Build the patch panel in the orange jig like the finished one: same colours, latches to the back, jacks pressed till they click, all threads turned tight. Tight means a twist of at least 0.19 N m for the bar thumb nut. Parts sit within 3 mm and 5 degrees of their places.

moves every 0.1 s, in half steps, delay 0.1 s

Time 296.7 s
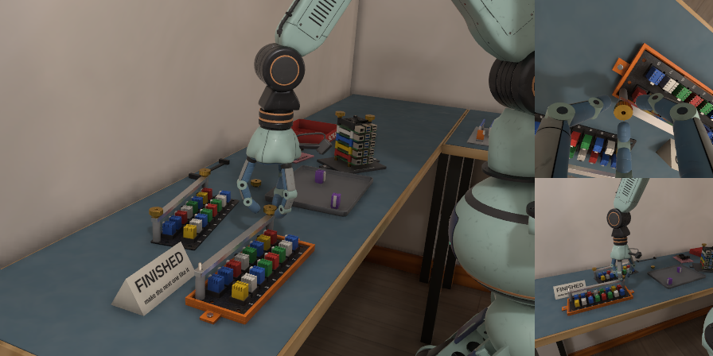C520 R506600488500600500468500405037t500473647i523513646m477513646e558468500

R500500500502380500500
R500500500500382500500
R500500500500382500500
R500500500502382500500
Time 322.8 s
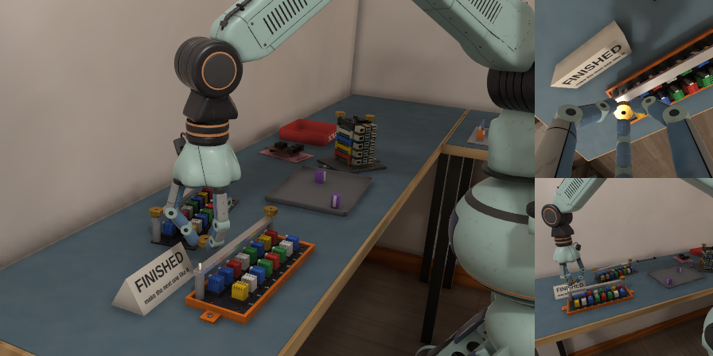C520 R481594439500600501600500509019t500482646i515509646m486508647e547486476

R497512481498486500500
hold
hold
hold
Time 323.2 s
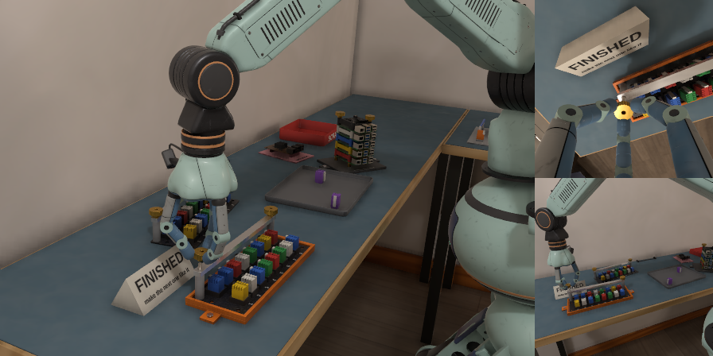C520 R481596435500600500598500518019t500482646i515509646m485508647e546490472

hold
R495502503498492500500
R493506507496486497500
R495510505496490497500
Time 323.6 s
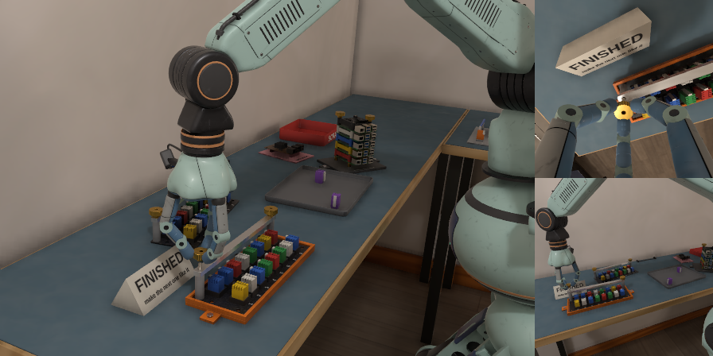C520 R480597436501600499598500522019t500482646i515509646m485508647e545490473

R498512502
R500514500
R500516500
R500512500
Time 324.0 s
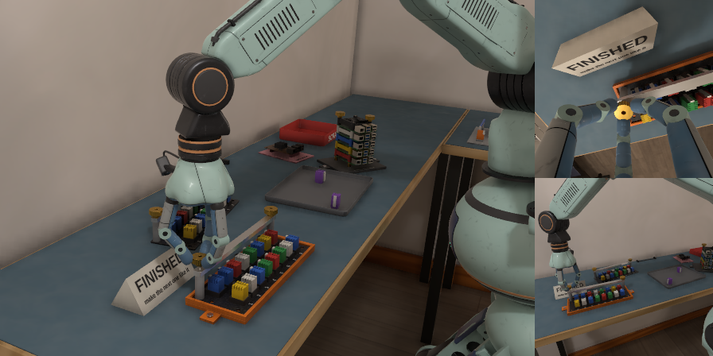C520 R480599436502600498597499524019t500482646i515509646m485508647e544491473

hold
hold
R500502500500550500500
R500502500500598500500
R498502500500618500500
